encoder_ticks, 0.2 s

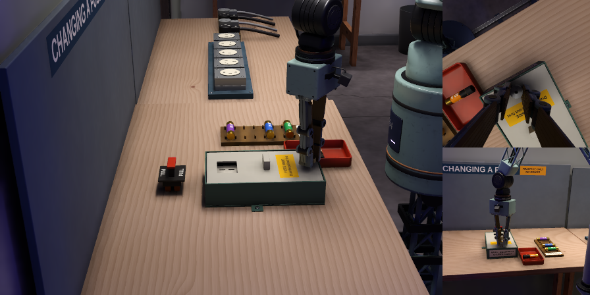R joints -46 32 120 0 28 83, 477 460 91, 0 0 -100, 60 80 0, 26. Torso joints 227. Camera 703 1812 756, -1 -90 -43, -100 2 -2
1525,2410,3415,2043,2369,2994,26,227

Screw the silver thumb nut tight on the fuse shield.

1524,2410,3414,2043,2370,3228,20,227
